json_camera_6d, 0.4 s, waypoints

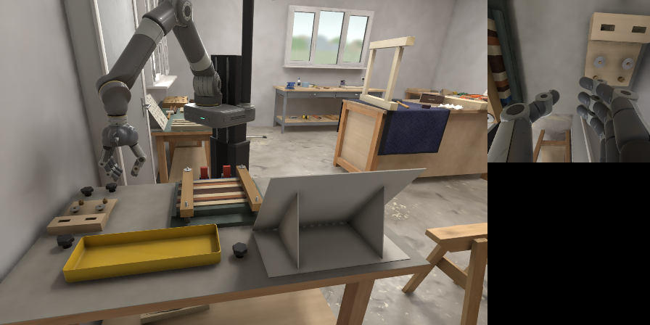R -425 31 907, -4 92 38, -98 3 -19, 34, tips 0 -29 176, 30 27 178, 0 28 178, -30 28 178. Base. Camera 1353, 3 -93 -37
{"arm": {"position": [-0.425, 0.031, 0.907], "rotation": [0.185, 0.381, -0.906, -0.982, 0.033, -0.186], "gripper": 0.034, "thumb": [0.000, -0.029, 0.176], "index": [0.030, 0.027, 0.178], "middle": [0.000, 0.028, 0.178], "ring": [-0.030, 0.028, 0.178]}, "base": [0.000, 0.000, 0.000]}

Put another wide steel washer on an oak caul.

{"arm": {"position": [-0.497, 0.069, 0.862], "rotation": [0.176, 0.377, -0.909, -0.983, 0.024, -0.181], "gripper": 0.034, "thumb": [0.000, -0.030, 0.175], "index": [0.030, 0.027, 0.178], "middle": [0.000, 0.027, 0.178], "ring": [-0.030, 0.027, 0.178]}, "base": [0.000, 0.000, 0.000]}
